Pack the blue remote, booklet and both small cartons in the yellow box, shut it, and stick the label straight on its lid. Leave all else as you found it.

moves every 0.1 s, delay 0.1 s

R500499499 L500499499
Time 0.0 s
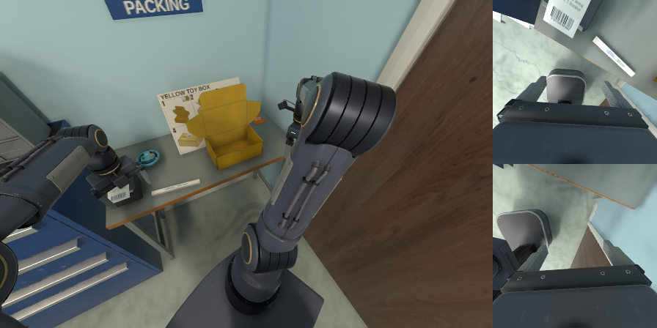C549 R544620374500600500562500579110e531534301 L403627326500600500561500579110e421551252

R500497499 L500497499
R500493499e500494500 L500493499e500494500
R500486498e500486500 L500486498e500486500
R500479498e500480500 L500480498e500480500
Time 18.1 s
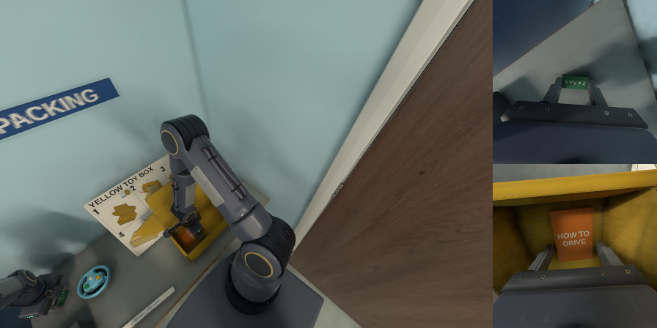C549 R438704325494600506425491565085e461570333 L328705261483599497478500598049e381585242

R501481499 L503480500
R501469499 L512466503500503501500
R503461500 L525460507500505500500
R508454503 L538460511500508500500
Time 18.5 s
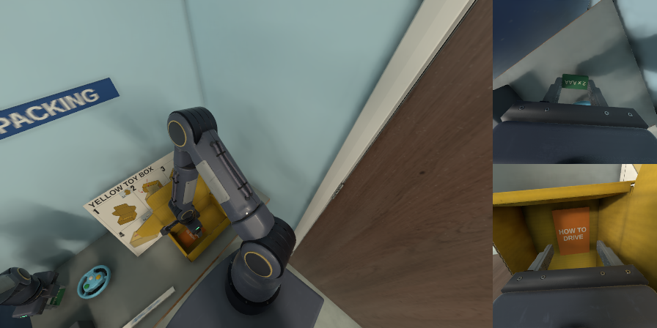C549 R439692325494600506425491565085e471562334 L333693262483598497482499598049e387574241

R516453507 L549465514500510500500
R527456513 L555471516500512500500
R538461519 L557474517499513500500
R544466523 L557478517499513500500
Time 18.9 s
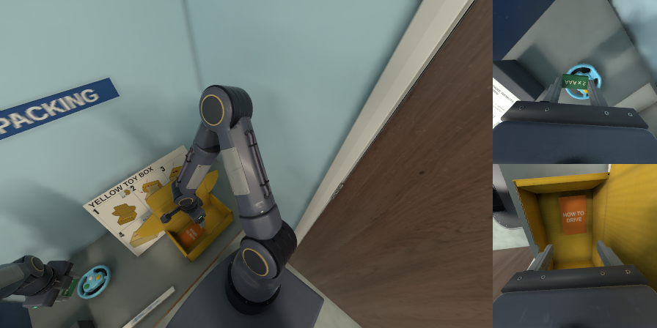C549 R446676329494600506425491565085e487552334 L351682268482598500496499600049e397561241

R546468526 L559480518500514499500
R545471528 L558481517500514499500
R543474531 L557482518500515500500
R543477535 L558484520500516500500
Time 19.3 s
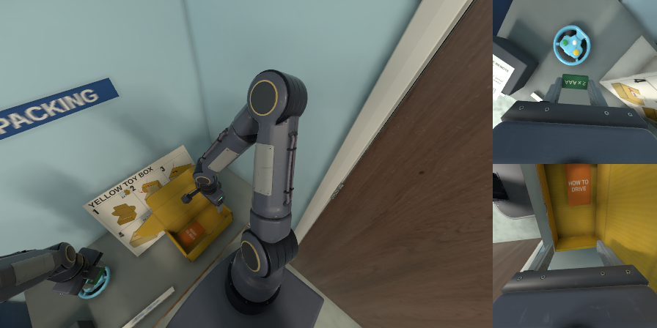C549 R465663340494600506425491565085e513543328 L375673276483598503516500599049e411550243

R541482538 L558487521500515499500
R537485536 L557490525500515499500
R534486533 L556494529500515500500
R526489524 L553501532500514500500e524503517
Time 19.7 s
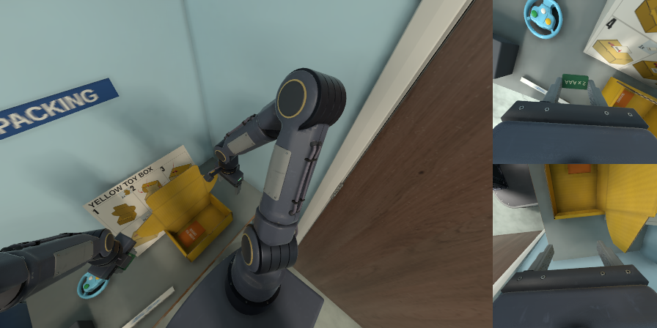C549 R481656356493600506425491565085e525539320 L399668286484598507538500593049e426544244

R518492515 L551507536500514500500e521509522
R509495507 L548512539500513500500
L546514539501512499500
L543515537501511499500
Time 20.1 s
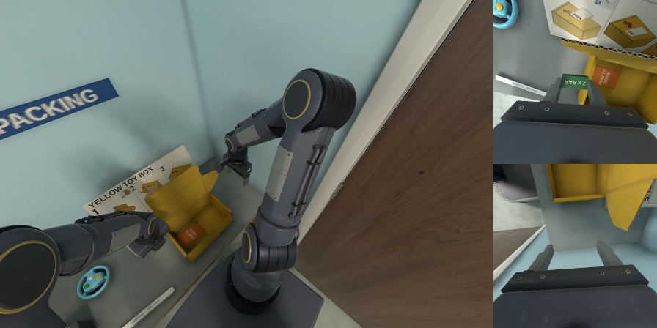C549 R487653362494600506425491565085e527539317 L420672302485598509555501584049e436547253

L538514534501509500500
L529511526501506500500
L521508518501504500500
L510503509
